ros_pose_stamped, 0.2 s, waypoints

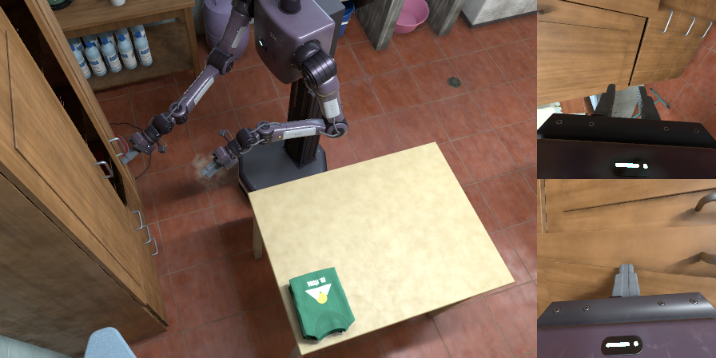R 780 -17 956, 92 12 -36, 36 4 93, 0. L 529 192 945, 87 0 -49, -49 1 -87, 34. Base. Camera 811 996 2505, -27 -37 -89, -85 53 3
right_pose: {position: {x: 0.7799, y: -0.0171, z: 0.9559}, orientation: {x: 0.545, y: 0.619, z: 0.427, w: 0.372}}
right_gripper: {position: 0.0000}
left_pose: {position: {x: 0.5292, y: 0.1919, z: 0.9448}, orientation: {x: -0.608, y: 0.614, z: -0.356, w: 0.357}}
left_gripper: {position: 0.0340}
base: {forward: 0.0000, left: 0.0000, turn_left: 0.000}

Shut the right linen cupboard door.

right_pose: {position: {x: 0.7854, y: -0.0171, z: 0.9566}, orientation: {x: 0.545, y: 0.615, z: 0.427, w: 0.378}}
right_gripper: {position: 0.0002}
left_pose: {position: {x: 0.5293, y: 0.1919, z: 0.9447}, orientation: {x: -0.608, y: 0.614, z: -0.355, w: 0.357}}
base: {forward: 0.0000, left: 0.0001, turn_left: 0.000}
